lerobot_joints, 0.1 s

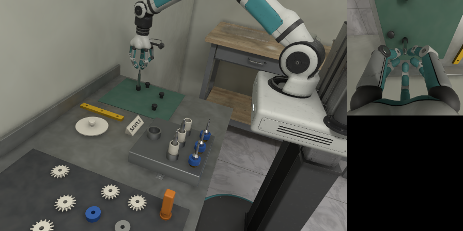R joints 20 52 71 0 56 -50, 685 -222 142, 0 0 -100, 86 52 0, 26, tips 0 -21 147, 21 -6 146, 12 16 146, -12 17 147, -20 -7 147. Torso joints 734. Base. Camera 274 879 638, 15 -82 -54, -95 -27 15
{"j1.pos": 19.5, "j2.pos": 52.3, "j3.pos": 71.5, "j4.pos": -0.2, "j5.pos": 56.1, "j6.pos": -50.5, "grip.pos": 16, "thumb_x.pos": 0.0, "thumb_y.pos": -21.2, "thumb_z.pos": 146.6, "index_x.pos": 20.6, "index_y.pos": -6.5, "index_z.pos": 146.4, "middle_x.pos": 12.4, "middle_y.pos": 16.4, "middle_z.pos": 146.1, "ring_x.pos": -12.1, "ring_y.pos": 17.4, "ring_z.pos": 146.8, "little_x.pos": -19.7, "little_y.pos": -6.8, "little_z.pos": 146.7, "t1.pos": 734.4, "forward.pos": 0.0, "left.pos": 0.0, "turn_left.pos": 0.0}

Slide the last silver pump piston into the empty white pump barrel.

{"j1.pos": 19.6, "j2.pos": 53.1, "j3.pos": 71.3, "j4.pos": -0.2, "j5.pos": 55.4, "j6.pos": -50.5, "grip.pos": 17, "thumb_x.pos": 0.0, "thumb_y.pos": -21.1, "thumb_z.pos": 146.7, "index_x.pos": 20.5, "index_y.pos": -6.4, "index_z.pos": 146.4, "middle_x.pos": 12.6, "middle_y.pos": 16.7, "middle_z.pos": 146.3, "ring_x.pos": -12.0, "ring_y.pos": 17.4, "ring_z.pos": 146.9, "little_x.pos": -19.6, "little_y.pos": -6.9, "little_z.pos": 146.8, "t1.pos": 734.3, "forward.pos": 0.1, "left.pos": 0.0, "turn_left.pos": 0.0}
